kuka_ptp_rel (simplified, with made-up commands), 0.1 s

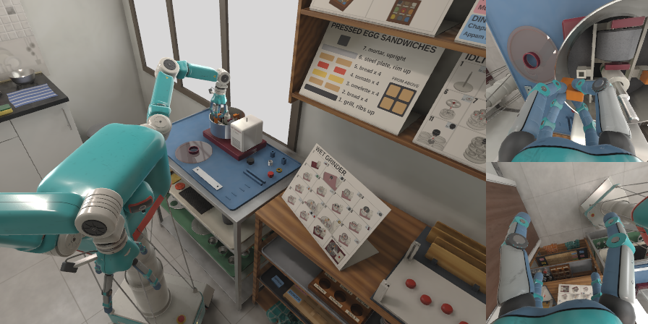R joints 9 147 9 107 -31 87 109, 314 -366 396, 0 0 -100, 0 100 0, 126, tips 0 -73 123, 72 0 123, 0 72 123, -72 0 123. L joints 64 129 -97 83 -55 82 55, 139 711 177, -12 -19 -97, -12 98 -18, 13, tips 0 19 122, 9 0 122, 0 -8 123, -18 0 122. Torso joints 417. Base. Camera 667 -666 1035, -21 75 -63, 96 27 0

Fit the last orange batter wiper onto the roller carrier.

L: PTP_REL {A1 -0.33, A2 -0.42, A3 -0.43, A4 -0.30, A5 0.34, A6 -0.38, A7 0.90}
L: GRIP(0.0)
L: SET_index({index_x 0.3, index_y 0.0, index_z 1.2})
L: SET_middle({middle_x 0.0, middle_y -0.4, middle_z 0.9})
L: SET_ring({ring_x -0.2, ring_y 0.0, ring_z 1.1})
